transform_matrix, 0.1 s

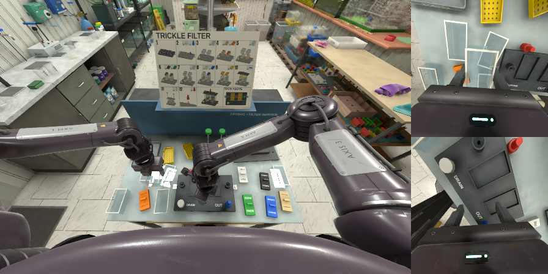R 305 2 97, 1 1 -100, 93 -38 0, 74. L 385 235 124, -1 0 -100, 2 -100 0, 58. Base. Head 0 52. Camera 131 3 729, 61 0 -79, 0 -100 0
right matrix: 0.377 0.926 0.006 0.305 0.926 -0.377 0.006 0.002 0.008 0.003 -1.000 0.097; gripper: 0.074
left matrix: 1.000 0.020 -0.007 0.385 0.020 -1.000 0.003 0.235 -0.007 -0.003 -1.000 0.124; gripper: 0.058
base: 0.000 0.000 0.000
head: 0.000 0.909

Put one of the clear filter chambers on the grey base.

right matrix: 0.219 0.976 0.003 0.314 0.976 -0.219 0.006 -0.032 0.007 0.002 -1.000 0.102
left matrix: 1.000 0.011 -0.008 0.378 0.011 -1.000 0.002 0.184 -0.008 -0.002 -1.000 0.118; gripper: 0.054
head: -0.002 0.909
